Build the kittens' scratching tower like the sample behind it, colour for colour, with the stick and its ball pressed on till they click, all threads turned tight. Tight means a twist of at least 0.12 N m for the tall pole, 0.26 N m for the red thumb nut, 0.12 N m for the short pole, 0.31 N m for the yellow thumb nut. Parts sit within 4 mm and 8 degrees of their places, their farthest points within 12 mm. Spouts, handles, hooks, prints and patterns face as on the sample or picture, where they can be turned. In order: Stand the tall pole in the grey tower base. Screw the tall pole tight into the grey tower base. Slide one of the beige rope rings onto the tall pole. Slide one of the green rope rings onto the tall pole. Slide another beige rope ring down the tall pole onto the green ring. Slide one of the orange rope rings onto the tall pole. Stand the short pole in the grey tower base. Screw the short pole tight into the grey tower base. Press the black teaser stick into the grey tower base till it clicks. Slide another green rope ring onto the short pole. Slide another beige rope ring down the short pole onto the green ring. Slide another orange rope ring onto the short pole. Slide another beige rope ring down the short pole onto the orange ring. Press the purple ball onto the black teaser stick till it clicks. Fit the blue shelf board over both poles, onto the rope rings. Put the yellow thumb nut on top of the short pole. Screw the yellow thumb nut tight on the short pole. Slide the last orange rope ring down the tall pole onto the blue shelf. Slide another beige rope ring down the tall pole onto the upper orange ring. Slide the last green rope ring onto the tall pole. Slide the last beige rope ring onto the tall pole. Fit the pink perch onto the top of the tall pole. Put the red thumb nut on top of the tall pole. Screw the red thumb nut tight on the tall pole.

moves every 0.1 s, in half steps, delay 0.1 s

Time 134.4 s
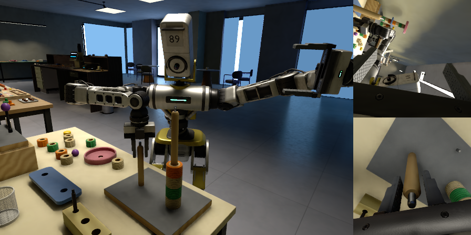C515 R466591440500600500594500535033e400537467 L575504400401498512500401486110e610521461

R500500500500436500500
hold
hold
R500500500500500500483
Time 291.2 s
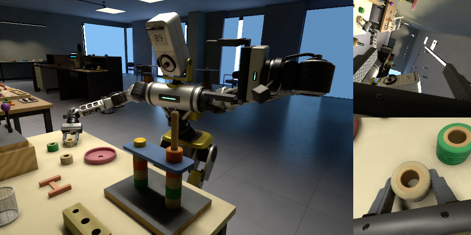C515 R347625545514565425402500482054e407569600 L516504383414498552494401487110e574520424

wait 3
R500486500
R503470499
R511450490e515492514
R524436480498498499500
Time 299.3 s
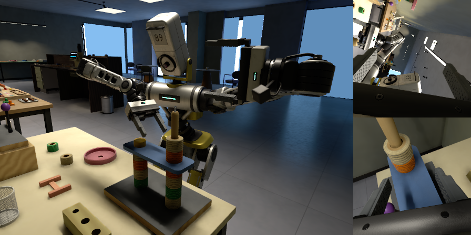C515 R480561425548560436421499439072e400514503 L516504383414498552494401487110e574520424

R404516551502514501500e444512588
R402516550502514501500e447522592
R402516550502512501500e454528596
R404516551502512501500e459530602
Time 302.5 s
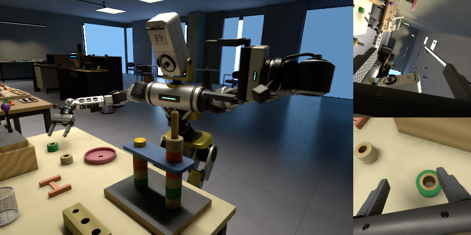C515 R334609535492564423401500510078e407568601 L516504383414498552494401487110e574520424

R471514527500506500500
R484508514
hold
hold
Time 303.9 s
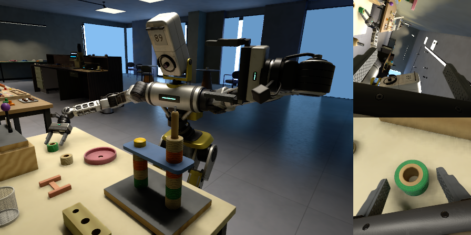C515 R330622532490564424401500513078e403571596 L516504383414498552494401487110e574520424

R499518487
R497510493
hold
hold
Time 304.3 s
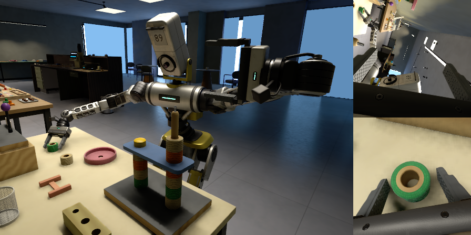C515 R330625529489564424401499514078e401572594 L516504383414498552494401487110e574520424

R502500501500500500460
R502500501500500500460
R500500500500500500460
R500500500500500500490
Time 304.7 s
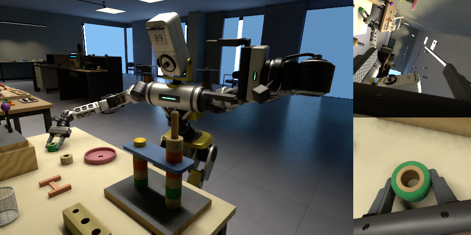C515 R330625529489564424401499514054e402572594 L516504383414498552494401487110e574520424

R500500500500500500490
R500500500500500500490
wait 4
R500488500
R504472498500498500500
R514452490
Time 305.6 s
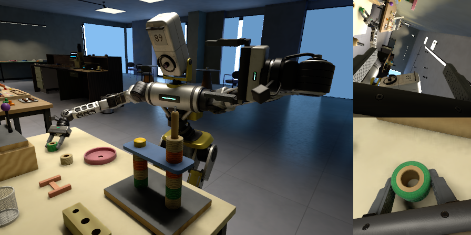C515 R330624529489564424401499514054e402571595 L516504383414498552494401487110e574520424

R529438480500496500500e515486521
R550436465500492500500e520488524
R568444453498490499500e523492524
R579450446498488499500e522494521
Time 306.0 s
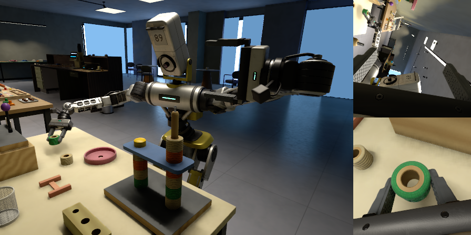C515 R338611524492565424400499509054e405568599 L516504383414498552494401487110e574520424

R584450442500486500500e518494516
R587452441500486500500e511492512
R587452441498486499500e506490509
R587452441498486499500e501488506
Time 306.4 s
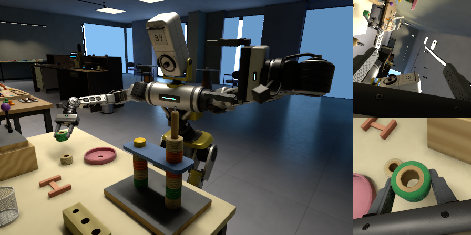C515 R358600510501564423400499499054e409566603 L516504383414498552494401487110e574520424

R587452441500486500500e494488498
R587452441501486498500e487488494
R584450442498486499500e480488487
R584452442498486499500e473482483
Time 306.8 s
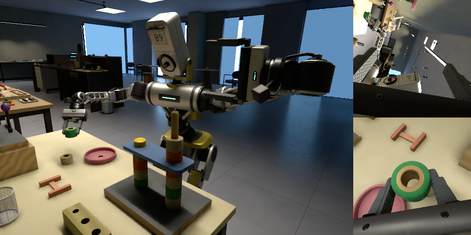C515 R375590499507565424400500490054e407564603 L516504383414498552494401487110e574520424

R587452441500486500500e466478479
R587452441500486500500e460474470
R586452443498488499500e456468461
R586452443498488499500e453464454
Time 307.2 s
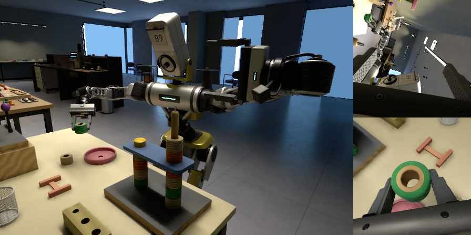C515 R393580486515565425402500480054e400559598 L516504383414498552494401487110e574520424

R587452441500486500500e447458445
R584450442500486500500e446450433
R586454443500486500500
R586452443498488499500
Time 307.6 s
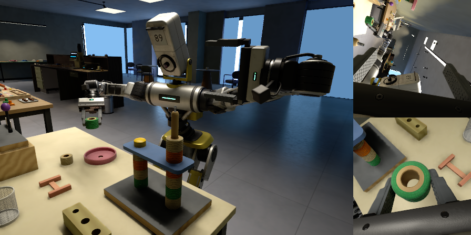C515 R412570474522565427404500471054e389550586 L516504383414498552494401487110e574520424

R587450441498488499500
R586452443498486499500
R586452443500486500500e485422401
R586452443500488500500e498418399
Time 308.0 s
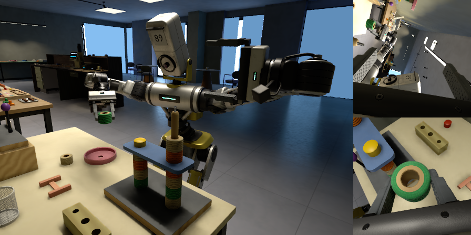C515 R433558460530565430408500460054e380531561 L516504383414498552494401487110e574520424

R586452443500488500500e508424401
R586452443498486499500e517436402
R586450443498486499500e527440406
R586452443498486499500e535446406
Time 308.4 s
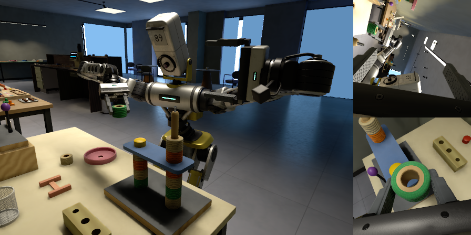C515 R449549449536565433412500453054e383519544 L516504383414498552494401487110e574520424

R586452443498488499500e542452411
R586452443500488500500e546460413
R585452445500486500500e552466417
R585452445498486499500
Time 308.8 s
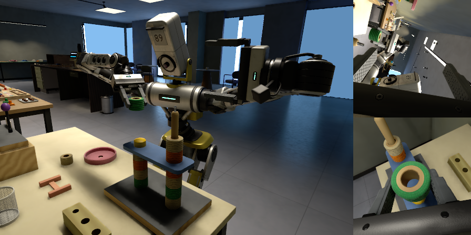C515 R470538435543565437418500443054e394506520 L516504383414498552494401487110e574520424

R582454445498488499500
R570460452500490500500
R557466463500492500500
R538476474498494499500
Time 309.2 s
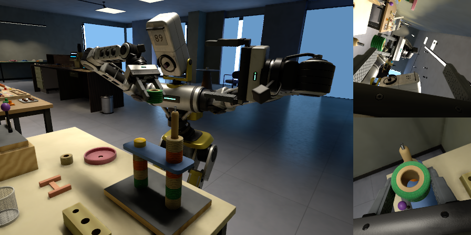C515 R484530426548565441422500437054e404503508 L516504383414498552494401487110e574520424

R524486484498496499500
R510494492
hold
hold
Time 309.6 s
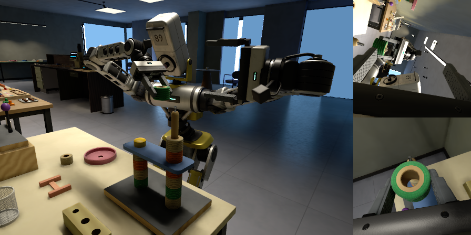C515 R489527423549564442424500435054e409503503 L516504383414498552494401487110e574520424

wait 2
R507500493
R516498482
R530498467
R539498456
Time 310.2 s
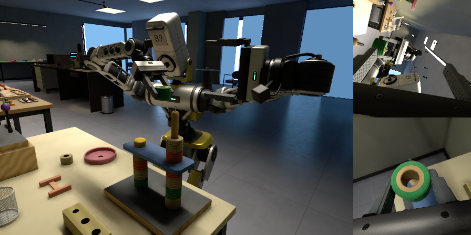C515 R490527421549565442424500435054e411503501 L516504383414498552494401487110e574520424

R540502455
R536506459498500499500
R524516473
R513530487
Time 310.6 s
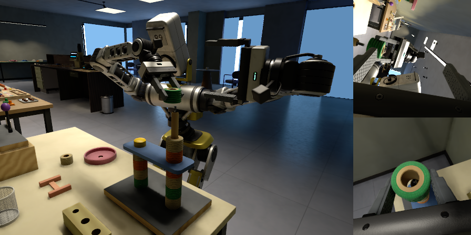C515 R499528411550564442424500435054e421504492 L516504383414498552494401487110e574520424

R505540496
R501550498e492508497
R498566499e490510496
R499582502e492516495
